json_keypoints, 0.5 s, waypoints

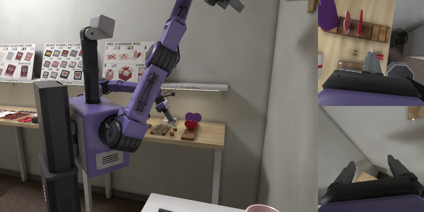R 547 -277 674, 89 -11 -44, -25 -93 -27, 94. L 567 141 94, 32 -40 -86, -78 -63 0, 1. Base. Camera -241 -913 496, 55 80 -23, 83 -56 0
{"right": {"points": [440.1, -263.5, 726.4, 561.1, -223.6, 688.9, 532.8, -329.7, 658.1]}, "left": {"points": [527.7, 189.0, 197.3, 558.3, 134.8, 94.2, 575.0, 148.2, 94.3]}, "base": [0.0, 0.0, 0.000]}

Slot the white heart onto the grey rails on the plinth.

{"right": {"points": [440.1, -263.8, 726.4, 561.2, -224.0, 688.9, 532.8, -330.0, 658.0]}, "left": {"points": [473.5, 246.4, 196.8, 504.1, 194.1, 92.8, 519.6, 206.7, 92.9]}, "base": [0.0, 0.0, 0.001]}
